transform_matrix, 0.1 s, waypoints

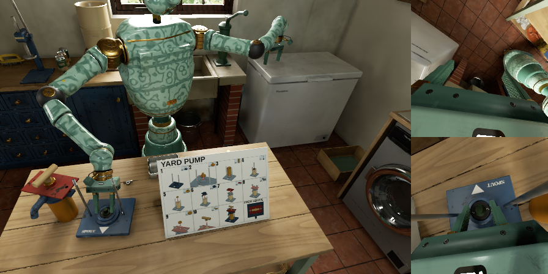R 506 -505 61, 49 -30 -82, -53 -85 0, 44. L 232 677 313, 0 0 -100, 0 -100 0, 110. Base. Camera 1117 -520 850, -60 48 -64, 59 80 4
right matrix: 0.690 -0.534 0.490 0.506 -0.439 -0.846 -0.304 -0.505 0.576 -0.005 -0.817 0.061; gripper: 0.044
left matrix: 1.000 0.002 -0.001 0.232 0.002 -1.000 0.000 0.677 -0.001 0.000 -1.000 0.313; gripper: 0.110
base: 0.000 0.000 0.000

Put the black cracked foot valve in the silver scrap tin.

right matrix: 0.689 -0.536 0.488 0.506 -0.436 -0.844 -0.311 -0.505 0.579 0.001 -0.816 0.062; gripper: 0.007
left matrix: 1.000 0.000 0.000 0.232 0.000 -1.000 0.001 0.678 0.000 -0.001 -1.000 0.314
